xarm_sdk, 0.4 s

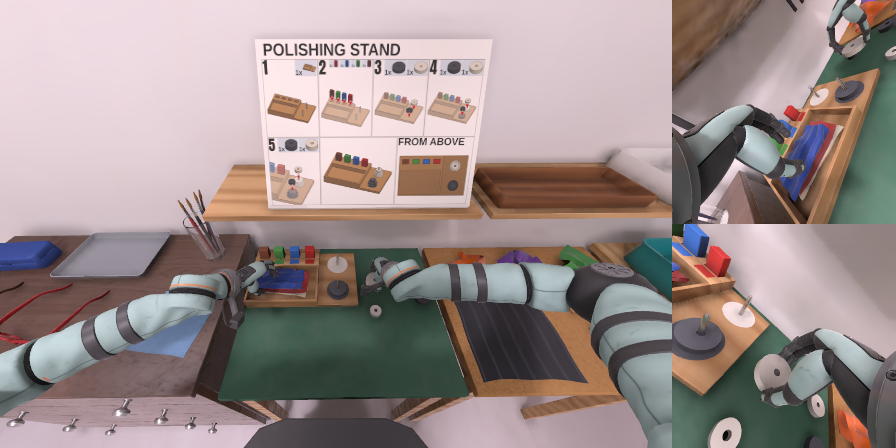R 500 -116 70, 7 8 -99, 100 0 7, 44, tips 12 8 105, 18 66 105, 3 64 105. L 458 180 118, 22 -13 -97, -84 48 -26, 36, tips 13 -15 105, 18 -63 105, 3 -64 105. Base. Head 0 37. Camera 141 1 641, 72 0 -70, 0 -100 0
right.set_servo_cartesian([499.6, -116.4, 70.1, 176.0, -4.5, 90.4])
right.set_gripper_position(469)
right.move_thumb(12.2, 8.1, 104.6)
right.move_index(18.2, 65.8, 105.1)
right.move_middle(3.4, 64.5, 105.3)
left.set_servo_cartesian([458.3, 180.1, 118.2, -165.1, -0.3, -119.6])
left.set_gripper_position(381)
left.move_thumb(12.9, -14.6, 104.6)
left.move_index(17.6, -63.2, 105.1)
left.move_middle(3.3, -63.5, 105.2)
base.move(0.0, 0.0, 0.0)
head.move(-0.1, 37.2)

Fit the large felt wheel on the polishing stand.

right.set_servo_cartesian([540.3, -84.2, 82.1, 175.7, -4.6, 90.4])
right.set_gripper_position(312)
right.move_thumb(14.2, 26.1, 102.6)
right.move_index(17.6, 54.3, 103.2)
right.move_middle(4.1, 57.9, 103.5)
left.set_servo_cartesian([458.0, 180.0, 118.4, -165.1, -0.3, -119.6])
left.move_thumb(13.1, -14.1, 104.6)
left.move_index(17.6, -63.7, 105.1)
left.move_middle(3.3, -63.6, 105.2)
base.move(0.1, 0.0, 0.0)
